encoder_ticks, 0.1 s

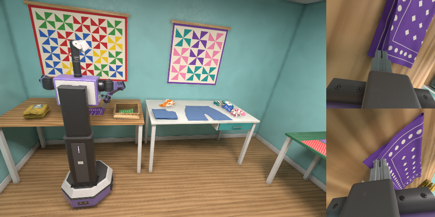R joints 78 24 67 60 105 82 -74, 508 -113 38, -38 37 -85, -86 20 47, 2. L joints 85 35 54 64 115 80 95, 503 222 39, -36 -38 -85, -85 -24 47, 1. Torso joints 833. Base. Camera -1429 -469 881, 90 -19 -39, -17 -98 9
2936,2326,2806,2735,3243,2982,1203,2,3016,2444,2657,2775,3362,2961,3133,1,833,0,0,2048

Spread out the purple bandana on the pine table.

2924,2316,2809,2707,3250,2987,1195,5,3000,2438,2662,2751,3372,2964,3131,0,833,0,0,2048
